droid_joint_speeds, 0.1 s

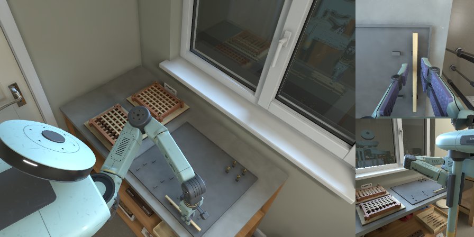R joints -38 107 83 133 73 83 -13, 519 -175 47, 0 0 -100, -99 -14 0, 26. Torso joints 618. Base. Camera 141 -542 1250, 41 52 -75, 81 -58 4

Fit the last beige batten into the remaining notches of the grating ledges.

[-0.01, -0.02, 0.05, 0.01, 0.05, -0.02, 0.01, 0.78, 0.000, 0.000, 0.000, 0.00]
